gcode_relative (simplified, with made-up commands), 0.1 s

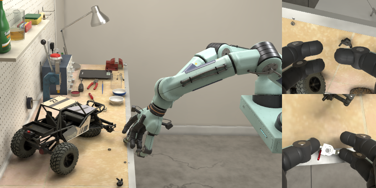R 813 104 27, 57 -22 -79, -11 -98 19, 31, tips 0 -26 175, 15 27 177, -15 27 177. L 788 405 118, 38 -3 -93, -23 96 -13, 15, tips 0 20 159, 15 -18 160, -15 -18 160. Camera 874 1725 860, -7 -93 -36, -100 5 4

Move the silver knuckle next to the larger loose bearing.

T1 G91 G1 X0.0 Y0.0 Z0.0 A0.0 B0.0 C0.0 S10.7
T1 M100 (thumb) 0.0 1.7 0.1
T1 M100 (index) 0.0 -1.5 -0.4
T1 M100 (middle) 0.0 -2.6 -0.4
T2 G91 G1 X0.0 Y0.0 Z0.0 A0.0 B0.0 C0.0 S15.1
